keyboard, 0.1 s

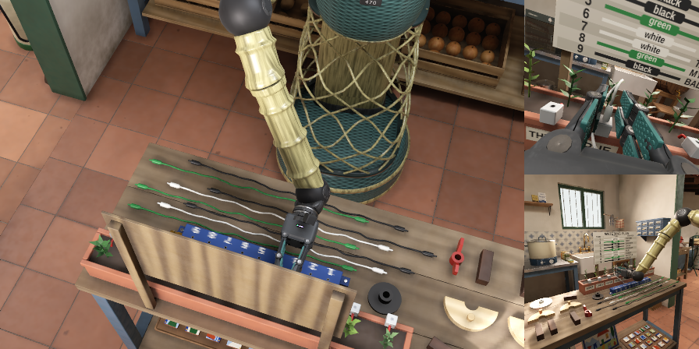R 49 1364 559, -32 3 -95, -95 1 32, 24. Base. Camera 2308, 0 85 52, 100 0 0

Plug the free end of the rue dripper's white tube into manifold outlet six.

> w1
